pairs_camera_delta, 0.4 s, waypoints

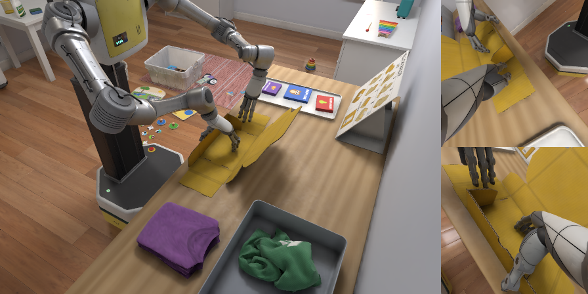R -8 -19 1260, -21 70 68, 97 22 7, 104, tips 8 -20 128, 26 112 133, 6 116 131, -11 115 131. L 149 -201 1421, 16 49 86, 46 -81 37, 40, tips 30 -105 101, 30 -156 104, 5 -166 110, -19 -156 105. Base. Camera 1633, 0 -73 -68

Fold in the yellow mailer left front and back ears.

R: position x=-3 y=+12 z=+7 rotation rx=+0.1 ry=-2.2 rz=+3.1 thumb thumb_x=+0 thumb_y=+1 thumb_z=+0 index index_x=-1 index_y=+7 index_z=-2 middle middle_x=+0 middle_y=+3 middle_z=+1 ring ring_x=+0 ring_y=+0 ring_z=+0 | L: position x=+87 y=-5 z=+4 rotation rx=+0.4 ry=-7.1 rz=-6.4 thumb thumb_x=+0 thumb_y=+0 thumb_z=+0 index index_x=+0 index_y=+0 index_z=+0 middle middle_x=+0 middle_y=+0 middle_z=+0 ring ring_x=-1 ring_y=+0 ring_z=+0 | base forward=+0 left=+0 turn_left=+0.0
